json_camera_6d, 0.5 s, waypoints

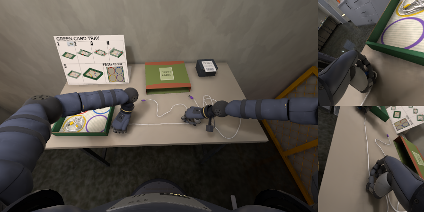R 171 98 747, 0 58 81, -89 -37 26, 0, tips 18 38 104, 19 56 107, 6 44 72, -9 41 64, -22 40 58. L -204 128 723, 0 58 81, 55 -68 49, 0, tips 18 -37 106, 20 -49 107, 6 -45 65, -10 -42 58, -22 -41 52. Base. Head 0 54. Camera 1460, 0 -58 -81
{"right": {"position": [0.171, 0.098, 0.747], "rotation": [-0.447, 0.727, -0.521, -0.895, -0.365, 0.258], "gripper": 0.000, "thumb": [0.018, 0.038, 0.104], "index": [0.019, 0.056, 0.107], "middle": [0.006, 0.044, 0.072], "ring": [-0.009, 0.041, 0.064], "little": [-0.022, 0.040, 0.058]}, "left": {"position": [-0.204, 0.128, 0.723], "rotation": [-0.834, -0.450, 0.320, 0.552, -0.676, 0.488], "gripper": 0.000, "thumb": [0.018, -0.037, 0.106], "index": [0.020, -0.049, 0.107], "middle": [0.006, -0.045, 0.065], "ring": [-0.010, -0.042, 0.058], "little": [-0.022, -0.041, 0.052]}, "base": [0.000, 0.000, 0.000], "head": [0.000, 0.948]}

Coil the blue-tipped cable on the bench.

{"right": {"position": [0.171, 0.100, 0.749], "rotation": [-0.447, 0.726, -0.522, -0.894, -0.364, 0.260], "gripper": 0.000, "thumb": [0.018, 0.036, 0.106], "index": [0.019, 0.056, 0.107], "middle": [0.006, 0.044, 0.072], "ring": [-0.009, 0.041, 0.064], "little": [-0.021, 0.040, 0.057]}, "left": {"position": [-0.180, 0.138, 0.716], "rotation": [-0.996, -0.069, 0.051, 0.086, -0.809, 0.582], "gripper": 0.000, "thumb": [0.018, -0.040, 0.105], "index": [0.020, -0.045, 0.105], "middle": [0.006, -0.045, 0.065], "ring": [-0.011, -0.042, 0.057], "little": [-0.021, -0.041, 0.052]}, "base": [0.000, 0.000, 0.000], "head": [0.001, 0.948]}
